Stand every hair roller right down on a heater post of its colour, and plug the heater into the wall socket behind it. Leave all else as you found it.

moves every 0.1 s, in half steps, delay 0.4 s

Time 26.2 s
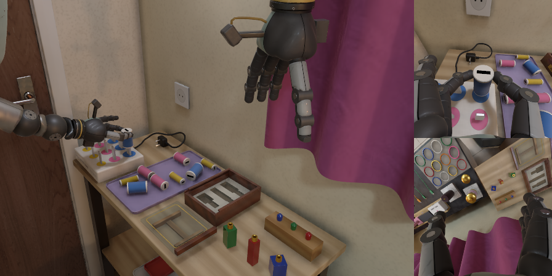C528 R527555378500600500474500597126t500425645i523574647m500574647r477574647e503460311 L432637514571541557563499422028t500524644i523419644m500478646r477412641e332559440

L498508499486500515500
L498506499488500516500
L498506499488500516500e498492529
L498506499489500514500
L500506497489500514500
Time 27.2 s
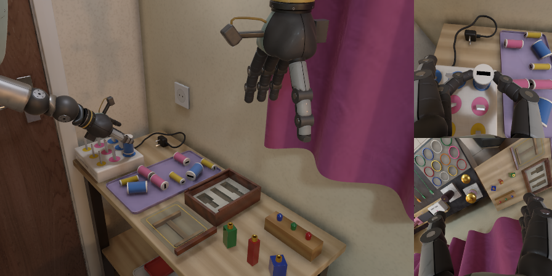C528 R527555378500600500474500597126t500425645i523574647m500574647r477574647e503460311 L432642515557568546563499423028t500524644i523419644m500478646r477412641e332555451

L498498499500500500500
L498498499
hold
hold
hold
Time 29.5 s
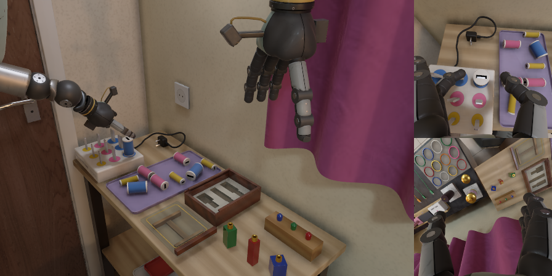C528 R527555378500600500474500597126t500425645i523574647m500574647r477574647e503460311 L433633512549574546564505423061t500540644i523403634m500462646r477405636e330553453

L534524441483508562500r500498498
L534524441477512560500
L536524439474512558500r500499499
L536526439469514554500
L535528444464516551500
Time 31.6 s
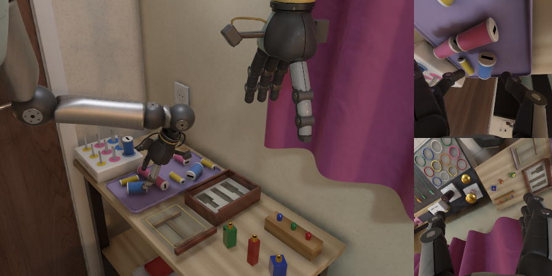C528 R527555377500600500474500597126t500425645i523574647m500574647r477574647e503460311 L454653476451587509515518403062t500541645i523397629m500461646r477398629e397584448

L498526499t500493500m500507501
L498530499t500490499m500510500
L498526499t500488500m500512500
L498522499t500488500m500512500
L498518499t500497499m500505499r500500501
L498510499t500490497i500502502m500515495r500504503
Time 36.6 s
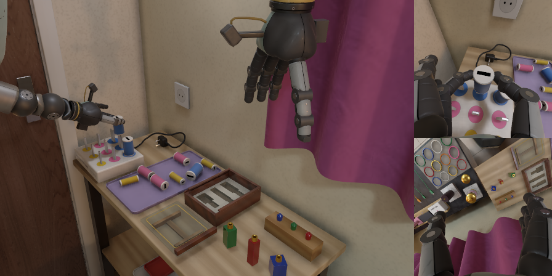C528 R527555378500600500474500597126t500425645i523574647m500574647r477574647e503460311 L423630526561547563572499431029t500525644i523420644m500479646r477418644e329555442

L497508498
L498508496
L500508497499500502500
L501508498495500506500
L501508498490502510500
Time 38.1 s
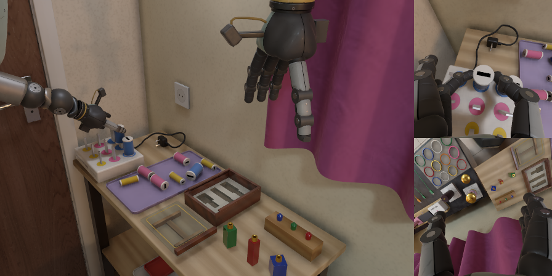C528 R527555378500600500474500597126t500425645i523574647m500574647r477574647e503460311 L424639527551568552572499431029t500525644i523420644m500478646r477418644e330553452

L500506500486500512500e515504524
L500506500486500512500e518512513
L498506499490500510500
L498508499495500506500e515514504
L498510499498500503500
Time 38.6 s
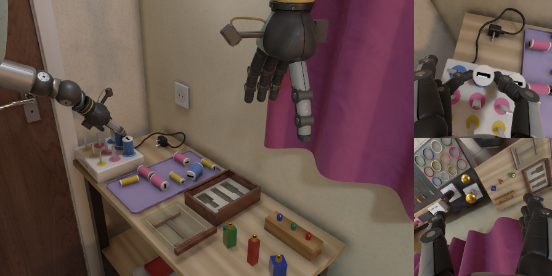C528 R527555378500600500474500597126t500425645i523574647m500574647r477574647e503460311 L424641527542580543572499431028t500525644i523420644m500478646r477418644e332552460

L500508497
L498498499
L498496499
hold
hold
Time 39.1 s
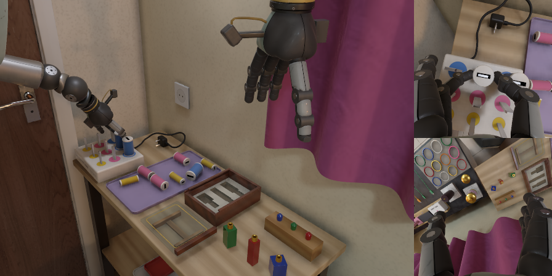C528 R527555377500600500474500597126t500425645i523574647m500574647r477574647e503460311 L424643527538584539572500431028t500525644i523420644m500478646r477418644e335555461

hold
hold
Lt500485495m500524490
L500496497t500495499m500509498
Lt500501500m500500501
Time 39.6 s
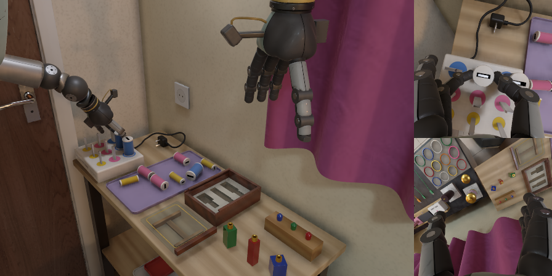C528 R527555378500600500474500597126t500425645i523574647m500574647r477574647e503460311 L424643527538584539572500431028t500525644i523420644m500478646r477418644e335554461

L500494497m500499500
L500490497t500501500e502504494
L500486497m500500499e501508488
L498480499t500503500m500498500e501510486
L498476499t500508500i500493496m500492500r500493496e500506487
L498470499t500512500i500487492m500488500r500488493e499500492
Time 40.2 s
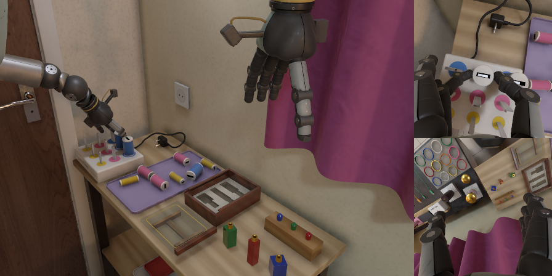C528 R527555378500600500474500597126t500425645i523574647m500574647r477574647e503460311 L424642526538584539572500431033t500527644i523420644m500476647r477418644e335555460

L502468497501498498500i500483489r500488492e502508484
L510466493502486497500t500506500i500487491m500494500r500490493e511528466
L526464489504476498500i500490492r500492494e522538461
L546462485505464496500i500494495r500492493e537544468
L566466479504458495500e552548481
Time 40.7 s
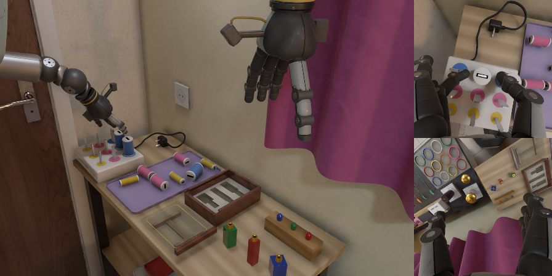C528 R527555378500600500474500597126t500425645i523574647m500574647r477574647e503460311 L424636527538584539573500431052t500536644i523409638m500466647r477408638e334556456

L576474479500454493500i500498498r500496496e562548504
L579478484498452493500i500499499e568538536
L576484492493448492500i500499499r500496496e583534550
L573490500487446490500e598534553
L564498508480444490500
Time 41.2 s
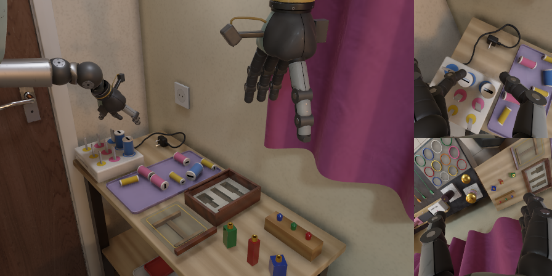C528 R527555377500600500474500597126t500425645i523574647m500574647r477574647e503460311 L438627523526581552591497459056t500538644i523398630m500464647r477402633e345568450

L558502516474442488500
L554510518468444486500
L548520516464450485500r500496496
L543534510459456484500
L539546504455460484500
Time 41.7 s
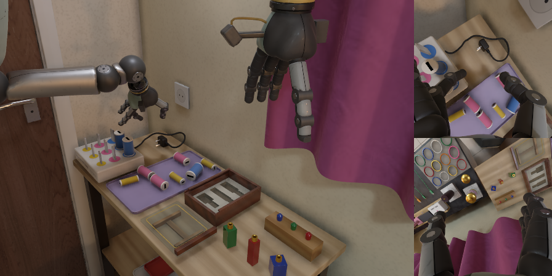C528 R527555378500600500474500597126t500425645i523574647m500574647r477574647e503460311 L458627525505589545598486516056t500538644i523398629m500464647r477402633e372578458

L536556495455468484500
L534562488456474485500r500494494
L526564485460480487500
L522562484462484487500r500496496
L514550488470490490500r500496496
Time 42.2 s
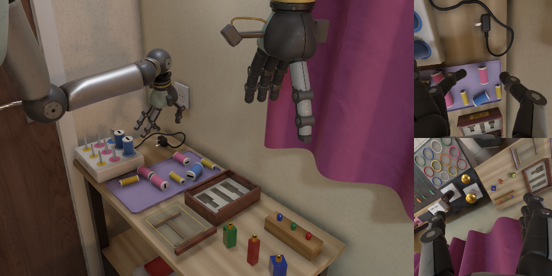C528 R527555378500600500474500597126t500425645i523574647m500574647r477574647e502460311 L470639525509599507582489556056t500538644i523398629m500464647r477402633e409583449

L508538493478494493500
L501520498r500496496
L498504499498500499500
hold
L497496498500500500500
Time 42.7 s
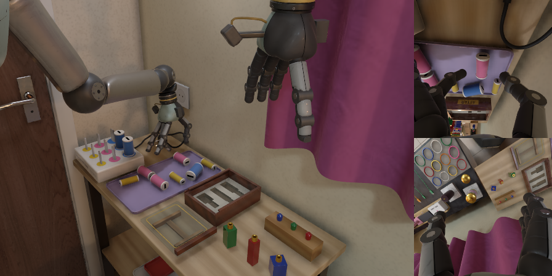C528 R527555378500600500474500597126t500425645i523574647m500574647r477574647e502460311 L475653522518596480575500566056t500538644i523398629m500464647r477402633e428576454

L497500498t500499500m500502500
L496512499t500495500m500505500
L494524501t500492500m500509500
L493528502t500489500m500511500
L494526501t500489500m500512500
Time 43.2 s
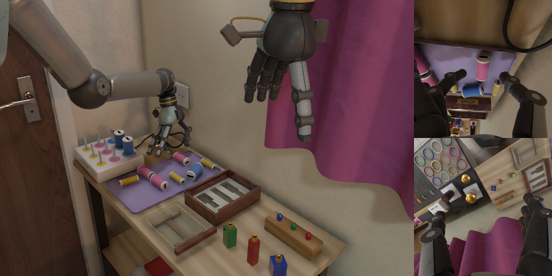C528 R527555377500600500474500597126t500425645i523574647m500574647r477574647e502460311 L475655521518596479575500567055t500538644i523398629m500464647r477402633e428576455

L497522500t500489500m500510500
L498516499t500496500m500505500
L498508499t500496500m500504500
Lm500506498
Lt500489497i500504504m500518494r500498498
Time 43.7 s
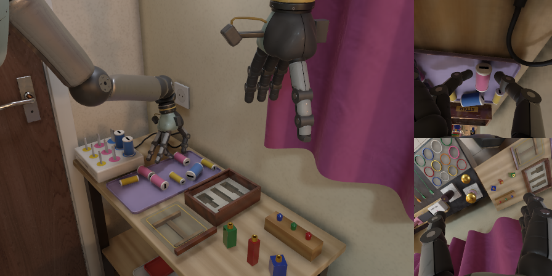C528 R527555378500600500474500597126t500425645i523574647m500574647r477574647e502460311 L474662522518596479575500566030t500526645i523398629m500478647r477402633e429574457

Lt500482493i500506505m500528487r500501501
Lt500479491i500506505m500530485r500504503
Lt500478491i500506505m500530485r500505504
L498494499t500479492i500506505r500505504
L498480499i500507505r500506504
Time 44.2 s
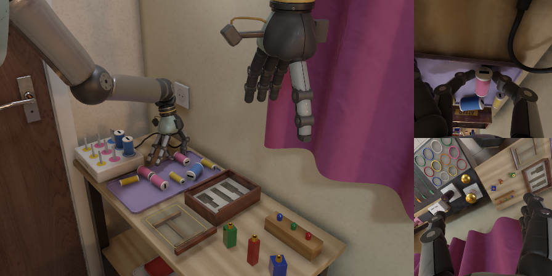C528 R527555378500600500474500597126t500425645i523574647m500574647r477574647e502460311 L474663522518596479575500567023t500523645i523400632m500482646r477403634e429574458

L496460499r500504502
L492436501
L488416506i500504503r500504502
L481404508i500505503r500507504
L474400511503502500500
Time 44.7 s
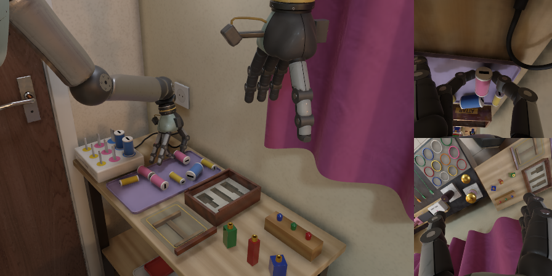C528 R527555378500600500474500597126t500425645i523574647m500574647r477574647e502460311 L474657522518596480575500567022t500522644i523410639m500482646r477412640e429575456

L468402513516506502500i500501500r500506503
L466410512531512506500i500501500e448522479
L462422507542520507500i500502501r500503501
L459430504550524507500i500504502r500503501
L458440503551528508500
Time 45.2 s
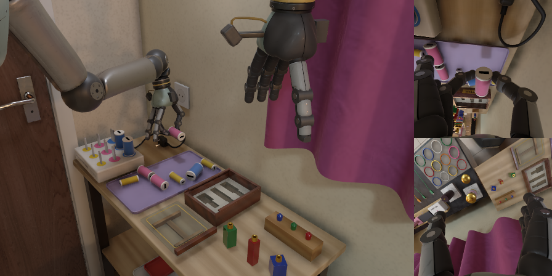C528 R527555378500600500474500597126t500425645i523574647m500574647r477574647e502460311 L469634526517597485576497565022t500522644i523415642m500482646r477418644e422578453

L454450501554534508500
L451462498557538508500i500503501
L448470499555538506500
L447476498552540507500
L446482495552544507500i500502501e335450506
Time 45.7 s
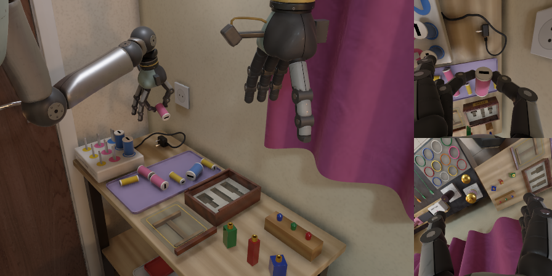C528 R527555378500600500474500597126t500425645i523574647m500574647r477574647e502460311 L456615529512594531591477534022t500522644i523419644m500482646r477422645e396584446

L446492492550546503500e337430510
L443498492549546502500e353418500
L440504490547548500500e376414482
L437510488548550499500e395414474
L433516482545550496500
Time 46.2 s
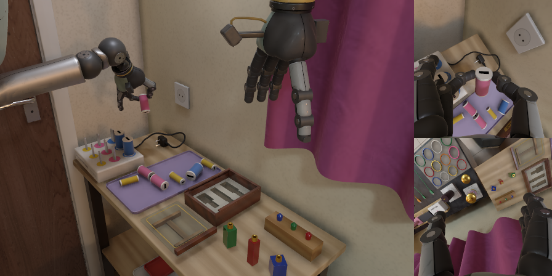C528 R527555378500600500474500597126t500425645i523574647m500574647r477574647e502460311 L444610529525573563597476489022t500522644i523422645m500482646r477422645e353574445

L433522480542548494500
L434532478537548490500
L434540475533544490500
L439544472523532490500
L449548472513518492500
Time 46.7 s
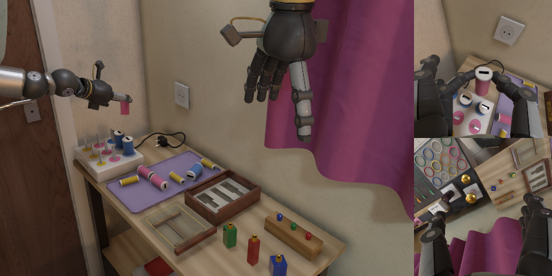C528 R527555377500600500474500597126t500425645i523574647m500574647r477574647e503460311 L428613525557544569580491440022t500522644i523423645m500482646r477422645e326552440

L467548478505508496500
L482542484e512518501
L492526491
hold
hold
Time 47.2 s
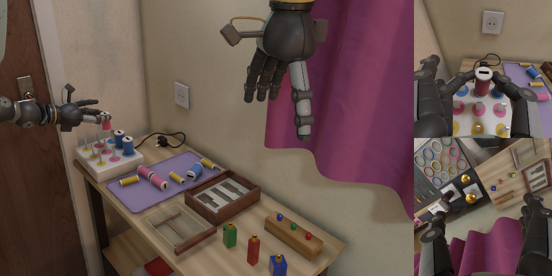C528 R527555378500600500474500597126t500425645i523574647m500574647r477574647e503460311 L413627518576528559562499421022t500522644i523423645m500482646r477422645e323548438

hold
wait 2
L498498499e506510482
Le510518463
Le515522456
Le518522459
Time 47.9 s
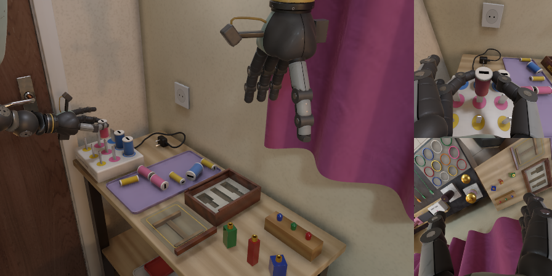C528 R527555378500600500474500597126t500425645i523574647m500574647r477574647e503460311 L413629518576528559562498421022t500522644i523423645m500482646r477422645e324550439

hold
hold
hold
hold
L498500499
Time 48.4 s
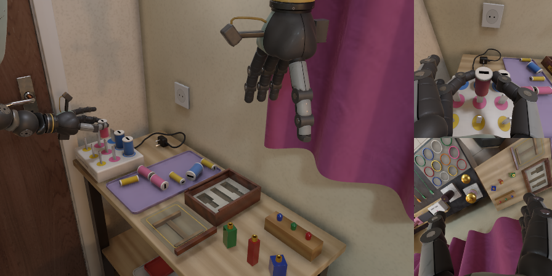C528 R527555378500600500474500597126t500425645i523574647m500574647r477574647e503460311 L412629518576528559562498421022t500522644i523423645m500482646r477422645e328554429

L498504499503498500500
L498506499
L500508497502498501500
L498508499
L498508499
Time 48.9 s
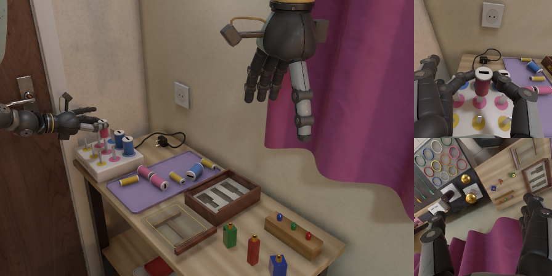C528 R527555378500600500474500597126t500425645i523574647m500574647r477574647e503460311 L412629518576528559562499421022t500522644i523423645m500482646r477422645e328555429

L498508499
L498508499
L498510499
L500510497
L498508496496500505500
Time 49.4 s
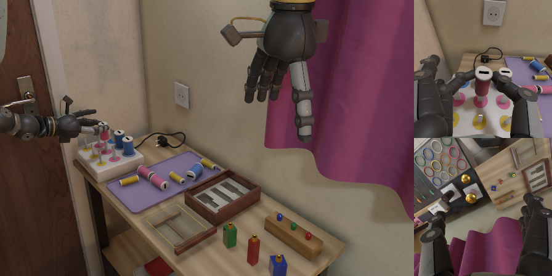C528 R527555378500600500474500597126t500425645i523574647m500574647r477574647e503460311 L413632518575527560563500422022t500522644i523423645m500482646r477422645e329556429

L498506499492500511500
L498506499486500515500
L498506499484500518500
L498506499484500521500
L498506499483500522500
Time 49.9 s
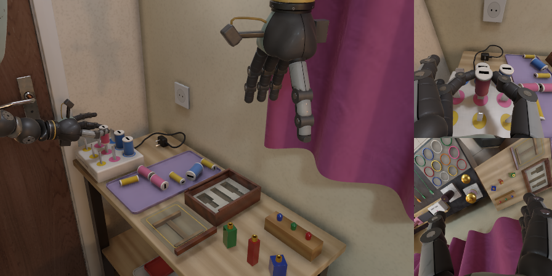C528 R527555378500600500474500597126t500425645i523574647m500574647r477574647e503460311 L412635518574530560563500422022t500522644i523423645m500482646r477422645e329556430

L500504500484500521500
L498506499483500520500
L498506499482500521500
L500506497483500522500
L501504498484500521500
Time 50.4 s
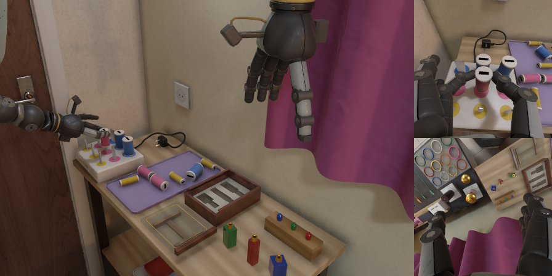C528 R527555378500600500474500597126t500425645i523574647m500574647r477574647e503460311 L413638518567551554563500422022t500522644i523423645m500482646r477422645e326552435

L503506500484500521500
L502506501483500520500
L502506501483500520500e509500542
L501506498487500518500e512508527
L501506498489500514500e515514516
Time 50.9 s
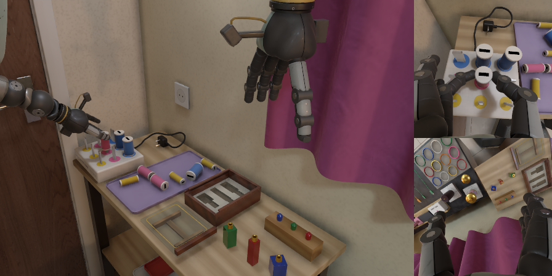C528 R527555378500600500474500597126t500425645i523574647m500574647r477574647e503460311 L413640518555571545563500422022t500522644i523423645m500482646r477422645e325549445

L498508499493500510500
L498510499
L500506497
L500498497
hold
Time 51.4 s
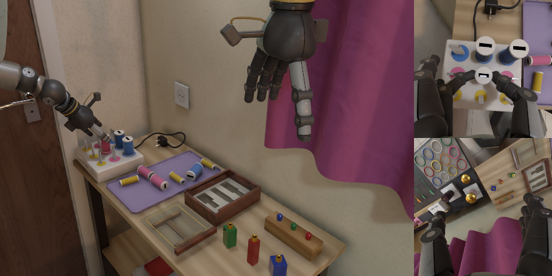C528 R527555378500600500474500597126t500425645i523574647m500574647r477574647e503460311 L413643519543583535563500422022t500522644i523423645m500482646r477422645e327550451

hold
hold
hold
hold
L500498497t500486495m500520492
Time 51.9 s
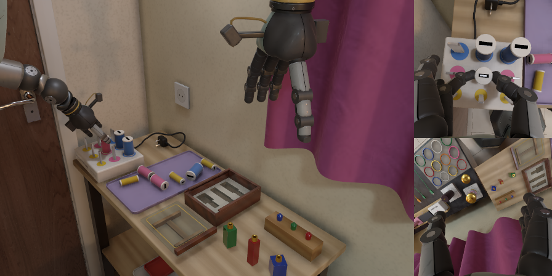C528 R527555378500600500474500597126t500425645i523574647m500574647r477574647e503460311 L413643519542584534563500422023t500522644i523423645m500482646r477422645e328551451

Lt500497499m500505499
L498496499t500501500m500500501
L498494499m500500499
L500492497501500498500t500501500m500500499
L500486497t500501500m500500499
L500480497t500504500m500497500e496498495
L500474497t500509500i500490495m500491500r500490495e498502489
L500470497t500512500i500486492m500488500r500484491e502508481
L500468497502502501500t500512500i500486492m500487500r500484490e506514475
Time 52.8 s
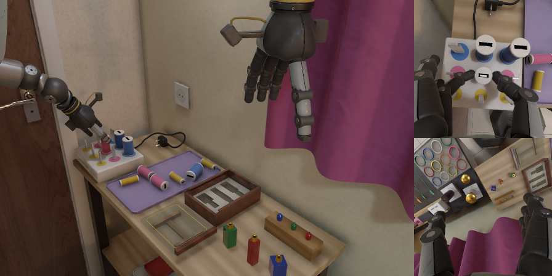C528 R527555378500600500474500597126t500425645i523574647m500574647r477574647e503460311 L413642518542584535563500422027t500524644i523423645m500479646r477422645e327550451

L506468489507508510500i500487491r500485490e508518473
L512472481516516522500t500504500i500488491
L525482466522524531500i500490493r500493494
L539490454524528541500r500497497
L547496448521532546500r500498498
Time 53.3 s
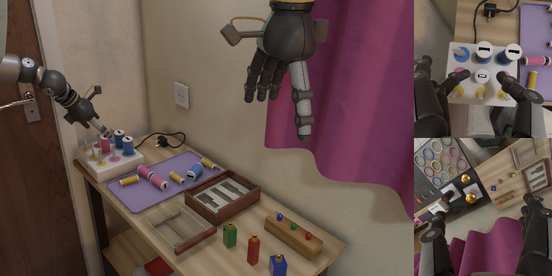C528 R527555378500600500474500597126t500425645i523574647m500574647r477574647e503460311 L413635518542584535562502422051t500536645i523409638m500467646r477408637e327552445

L551500446517534548500r500496496
L553502450513534550500i500498498r500496496
L553502452508534549500
L551500458506534549500
L553500460502534551500
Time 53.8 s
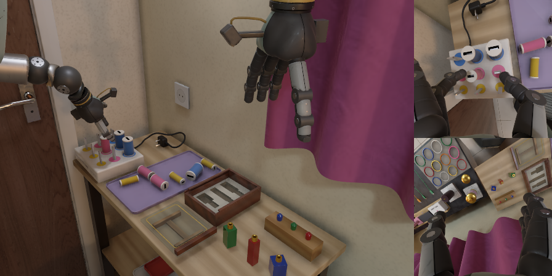C528 R527555377500600500474500597126t500425645i523574647m500574647r477574647e503460311 L424632506519588544529537412056t500538644i523399631m500464646r477401632e332555453

L556500462498536553500
L558504463493536552500
L557510470490536553500
L554520478486536552500
L548534489483534550500
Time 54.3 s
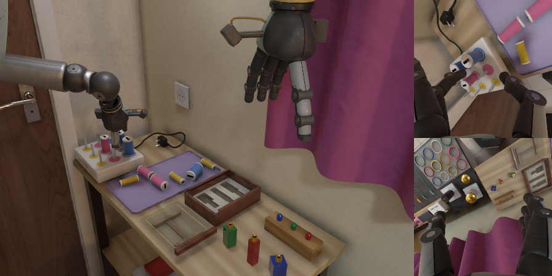C528 R527555378500600500474500597126t500425645i523574647m500574647r477574647e503460311 L437633497495589545485544412056t500538644i523399631m500464646r477401633e355568465

L541548496481532546500
L528558503482524534500
L515562506487516520500
L505558506493508510500
L500546507
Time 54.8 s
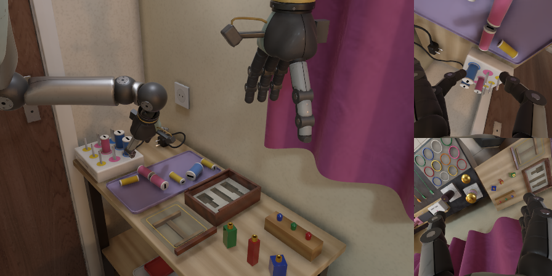C528 R528555378500600500474500597126t500425645i523574647m500574647r477574647e503460311 L452641491465584541437511423056t500538644i523399631m500464646r477401633e385580459

L498524503
L499506502
hold
hold
L501512496t500499500i500498498m500502500
